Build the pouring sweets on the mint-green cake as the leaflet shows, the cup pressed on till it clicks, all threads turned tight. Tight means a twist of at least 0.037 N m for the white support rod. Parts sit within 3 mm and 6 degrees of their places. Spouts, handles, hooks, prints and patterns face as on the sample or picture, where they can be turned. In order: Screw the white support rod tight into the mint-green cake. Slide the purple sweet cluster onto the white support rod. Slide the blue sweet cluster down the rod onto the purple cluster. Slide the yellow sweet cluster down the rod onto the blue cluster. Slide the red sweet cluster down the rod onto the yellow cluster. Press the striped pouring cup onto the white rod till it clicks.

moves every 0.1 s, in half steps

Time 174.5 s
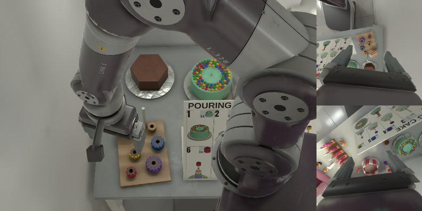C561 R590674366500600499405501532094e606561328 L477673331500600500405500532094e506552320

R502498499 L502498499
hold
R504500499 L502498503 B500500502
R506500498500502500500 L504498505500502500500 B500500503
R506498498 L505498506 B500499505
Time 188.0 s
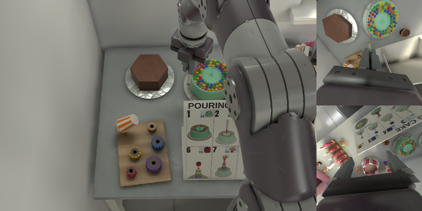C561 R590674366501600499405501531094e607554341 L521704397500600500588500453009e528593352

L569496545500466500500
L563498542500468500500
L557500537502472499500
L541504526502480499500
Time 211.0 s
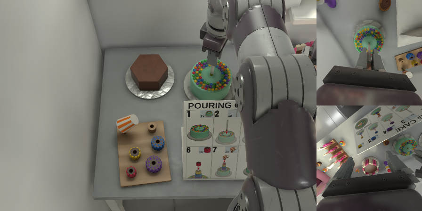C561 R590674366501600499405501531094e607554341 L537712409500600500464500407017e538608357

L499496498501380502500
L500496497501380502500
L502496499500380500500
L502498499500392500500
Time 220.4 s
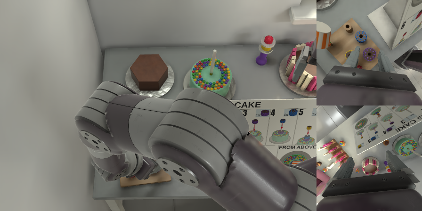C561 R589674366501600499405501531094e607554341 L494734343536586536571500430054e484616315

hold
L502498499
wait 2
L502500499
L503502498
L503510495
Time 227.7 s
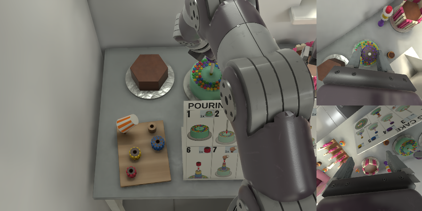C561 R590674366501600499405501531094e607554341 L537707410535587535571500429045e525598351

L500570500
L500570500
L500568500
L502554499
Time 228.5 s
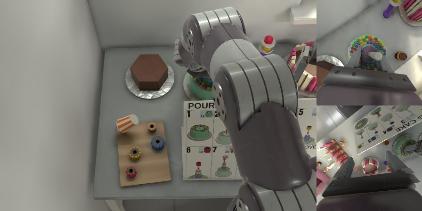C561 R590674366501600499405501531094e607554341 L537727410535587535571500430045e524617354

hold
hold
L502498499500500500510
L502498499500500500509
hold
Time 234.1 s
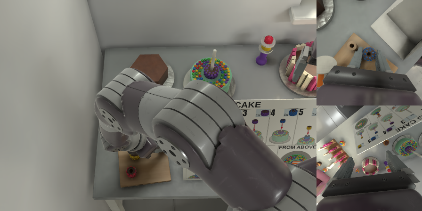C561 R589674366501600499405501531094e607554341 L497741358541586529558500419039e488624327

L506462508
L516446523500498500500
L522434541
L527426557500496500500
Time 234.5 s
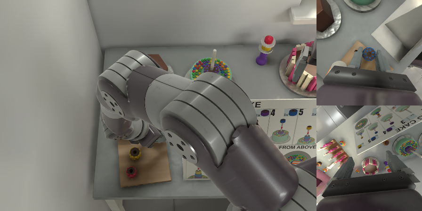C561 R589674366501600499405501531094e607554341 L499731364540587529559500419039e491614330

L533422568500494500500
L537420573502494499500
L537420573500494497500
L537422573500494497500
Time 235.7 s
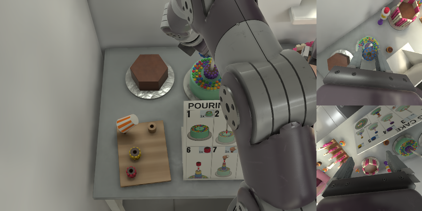C561 R590674366501600499405501531094e607554341 L532694408535587534570500429039e522587347

L536496523502498499500
L517504509
L504506502
L499506498
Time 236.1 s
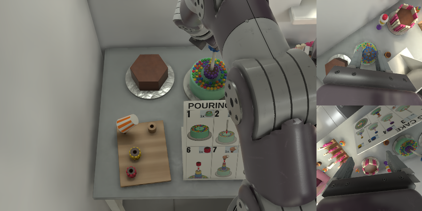C561 R590674366501600499405501531094e607554341 L537694411535587535571500429039e526589349

hold
hold
hold
L502500499
hold
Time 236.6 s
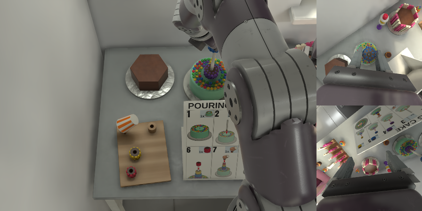C561 R590674366501600499405501531094e607554341 L537695411535587535571500429039e525589349

L502506499
L500512497
L502524496
L502536499
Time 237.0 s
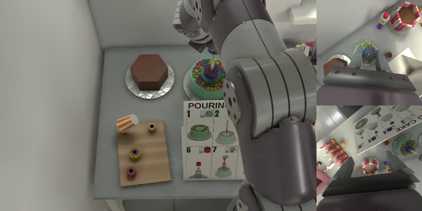C561 R590674366501600499405501531094e607554341 L537698411535587535571500429039e525592350

L500552500
L500562500
L500568500
L500566500
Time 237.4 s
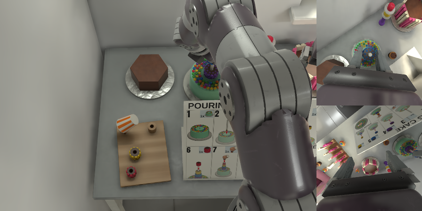C561 R590674366501600499405501531094e607554341 L537712411536587535571499429039e525604352

L499552498
L499534498
L500518497
L502508499
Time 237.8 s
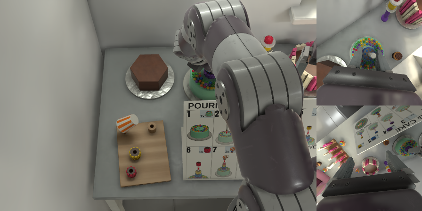C561 R590674366501600499405501531094e607554341 L537720411535587535571500429039e524612353

hold
hold
hold
L500500497500500500509
hold
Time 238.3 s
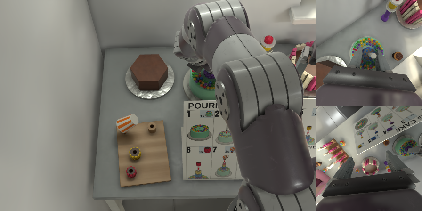C561 R590674366501600499405501531094e607554341 L537721411535587535571500429048e524612353

hold
hold
L500494497
L499492496
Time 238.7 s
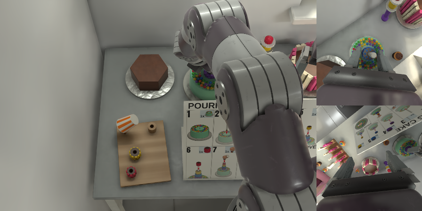C561 R590674366501600499405501531094e607554341 L537720411535587535571500429048e524612353

L493482491
L485466481
L476448473
L469436466500500500500
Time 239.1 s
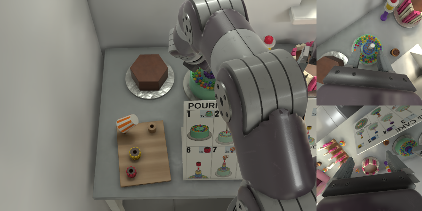C561 R590674366501600499405501531094e607554341 L533712407535587536571500430048e522605351

L464434460
L459442454500498500500
L451460444500496500497
L441482434500494500500
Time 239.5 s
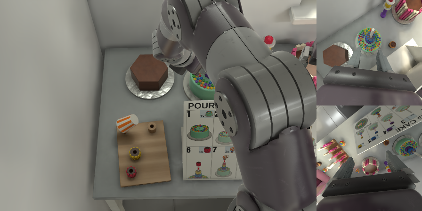C561 R590674366501600499405501531094e607554341 L523702397534586537573501431045e517592344

L433498428498490501497
L428508424497490500500
L426514421497490500500
L427516420500488500500
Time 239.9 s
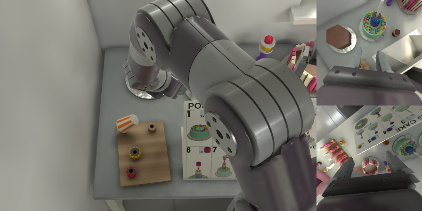C561 R589674366501600499405501531094e607554341 L507704381532586539578500437042e506590335

L427514420501488502500
L427514420498488501500
L430520423498488501500
L433530428498488501500
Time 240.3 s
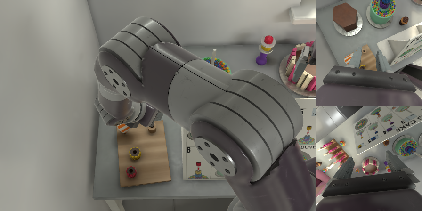C561 R589674366501600499405501531094e607554341 L492708365528586542583500445042e495592324

L442546436498490501500
L453566450498490501500
L464580460498488501500
L470584468498488501500
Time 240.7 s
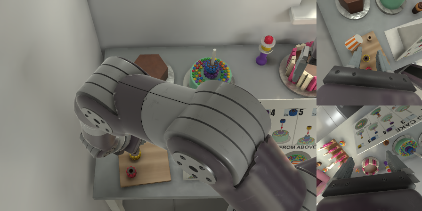C561 R589674366501600499405501531094e607554341 L483722355525586544587499451042e487604317

L479574476500492503500
L486556483500494503500
L494536489
L498520494
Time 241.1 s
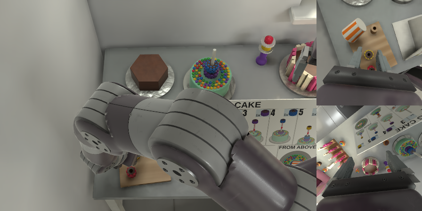C561 R589674366501600499405501531094e607554341 L480733352523587544589499454042e484616315

L500510497
hold
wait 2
L502500499
L502504499
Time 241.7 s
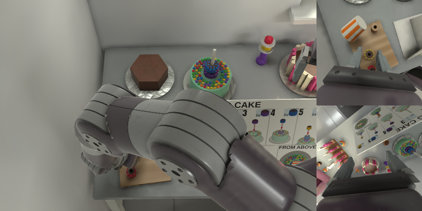C561 R589674366501600499405501531094e607554341 L480735352523587544589500454042e484618315

L503510498
L503518495
L502526496
L500526497
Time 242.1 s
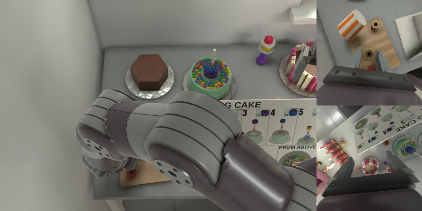C561 R589674366501600499405501531094e607554341 L480739351523587544589500454042e483622315

L503520498
L502510499
hold
L502498499
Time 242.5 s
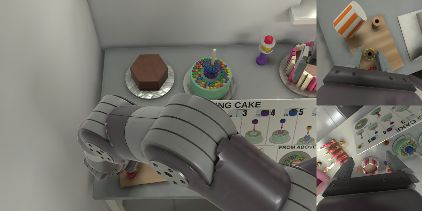C561 R589674366501600499405501531094e607554341 L480742351523587544589500454042e483625315

L502498499500500500497
L502498499500500500496
hold
L502496499501500502497
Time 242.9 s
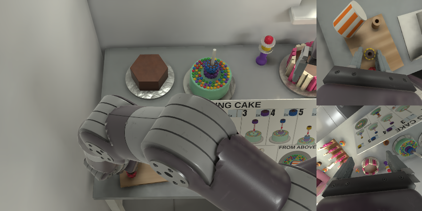C561 R589674366501600499405501531094e607554341 L480742351523587544589499454038e483625315

hold
L502498499500500500497
hold
L503498500500500500497
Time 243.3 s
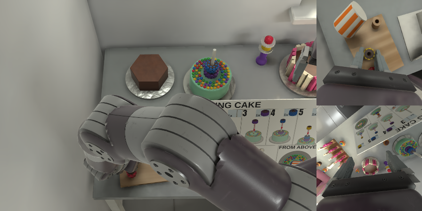C561 R589674366501600499405501531094e607554341 L480742351523587544589500454033e483625315

hold
hold
L502498499500500500496
L502498499500500500509
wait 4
L502496499
L502490499
L502476499
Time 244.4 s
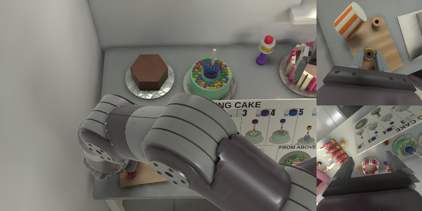C561 R589674366501600499405501531094e607554341 L480741351523587544589500454033e483624315

L504460499
L509446505
L517436515500502500500
L531428527502506499500
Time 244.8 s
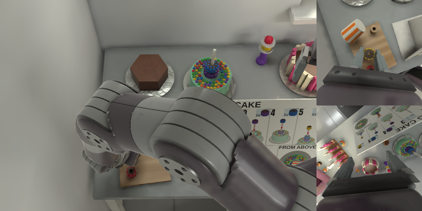C561 R589674366501600499405501531094e607554341 L482731352522587544589500454033e485614316

L541424539502508499500
L551424549500510497500
L556426555500512497500
L561434562502512499500
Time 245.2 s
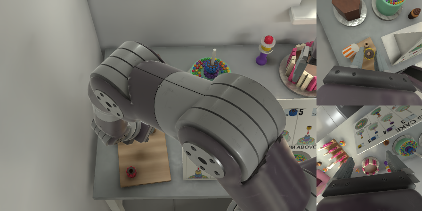C561 R589674366501600499405501531094e607554341 L491715362526587543586500448033e493599322

L566444565502510499500
L569454568500510500500
L571462571500510500500
L573466575500512497500
